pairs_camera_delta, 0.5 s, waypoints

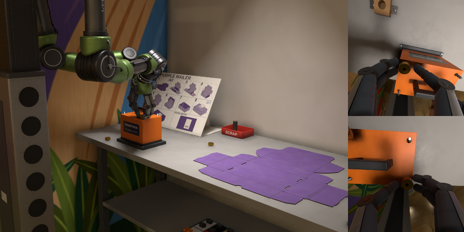R -132 -6 1551, 0 98 22, 79 13 -59, 29, tips 0 -23 145, 12 22 146, -12 22 147. L -159 -38 1693, -2 97 23, 77 16 -61, 32, tips 0 25 146, 12 -24 147, -12 -24 146. Base. Camera 1285, 1 -98 -22

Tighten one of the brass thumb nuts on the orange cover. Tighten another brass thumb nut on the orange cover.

R: position x=+0 y=-1 z=+0 rotation rx=+0.3 ry=-35.2 rz=-7.5 grip=-26 thumb thumb_x=+0 thumb_y=+11 thumb_z=-2 index index_x=+0 index_y=-11 index_z=-1 middle middle_x=+0 middle_y=-10 middle_z=-2 | L: position x=+1 y=-1 z=+0 rotation rx=+0.2 ry=-34.7 rz=-8.7 grip=-16 thumb thumb_x=+0 thumb_y=-8 thumb_z=-1 index index_x=+0 index_y=+8 index_z=+0 middle middle_x=+0 middle_y=+7 middle_z=+0
